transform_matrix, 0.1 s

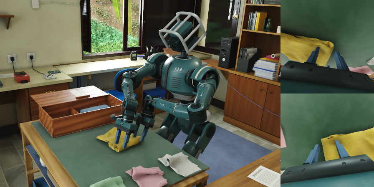R 561 139 51, 31 5 -95, 16 -99 0, 52. L 436 119 46, 43 7 -90, -16 99 1, 50. Base. Camera 1239 1235 764, -55 -77 -32, -82 58 3
right matrix: 0.938 0.159 0.307 0.561 0.151 -0.987 0.052 0.139 0.311 -0.002 -0.950 0.051; gripper: 0.052
left matrix: -0.888 -0.159 0.431 0.436 -0.140 0.987 0.075 0.119 -0.437 0.006 -0.899 0.046; gripper: 0.050
base: 0.000 0.000 0.000

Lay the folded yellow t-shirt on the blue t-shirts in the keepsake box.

right matrix: 0.938 0.159 0.306 0.561 0.150 -0.987 0.053 0.139 0.311 -0.003 -0.950 0.047
left matrix: -0.888 -0.158 0.431 0.436 -0.140 0.987 0.075 0.119 -0.437 0.006 -0.899 0.042
